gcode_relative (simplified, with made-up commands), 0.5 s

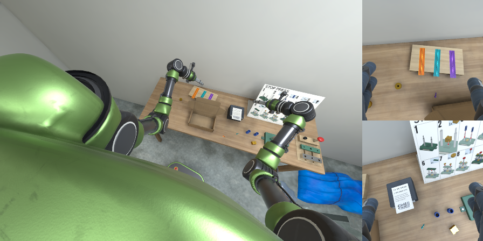R 715 -249 328, 57 0 -82, 0 -100 0, 126, tips 0 -75 146, 12 74 147, -12 74 147. L 713 271 303, 57 0 -82, 0 -100 0, 126, tips 0 75 145, 12 -74 147, -12 -74 147. Base. Camera 88 29 981, 38 21 -90, 48 -88 0

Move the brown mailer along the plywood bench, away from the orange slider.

T1 G91 G1 X0.0 Y0.3 Z0.1
T2 G91 G1 X0.0 Y0.3 Z-0.1
M100 (base) 42.4 -14.5 10.6
